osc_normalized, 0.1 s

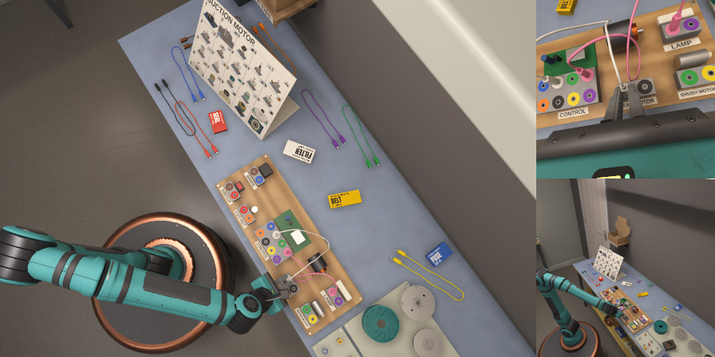R 313 -433 50, 59 -25 -77, -39 -92 0, 11. Base. Camera 328 -370 1268, 18 14 -97, 57 -82 -1

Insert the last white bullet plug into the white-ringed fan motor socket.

[0.000, 0.000, 0.000, 0.000, 0.000, 0.000, 0.60, 0.000, 0.000, 0.000]
